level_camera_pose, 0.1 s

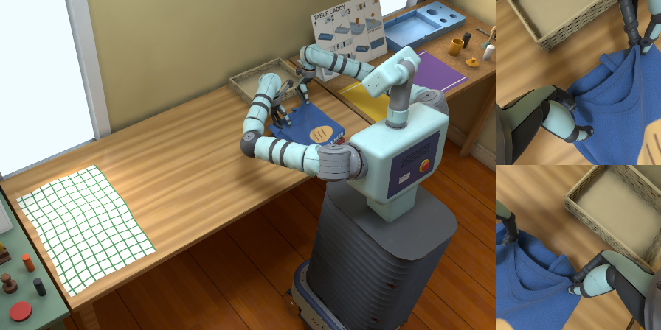R 314 1403 1661, 28 70 -65, -42 70 57, 0, tips 10 31 105, 15 41 105, 3 41 106. L 230 1415 1541, 64 63 -44, 41 -76 -49, 30, tips 13 -18 104, 17 -61 106, 4 -61 105. Base. Camera 1491, 4 73 68, 100 -6 0
R578851665528570435458570557000t500500500i500500500m500500500 L558854635564563456541424451030t500500500i500500500m500500500 B500500500

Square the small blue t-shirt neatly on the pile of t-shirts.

R578851665528570435458570557001t504519493i502490495m501494496 L558854635564563456541423451030i500499500
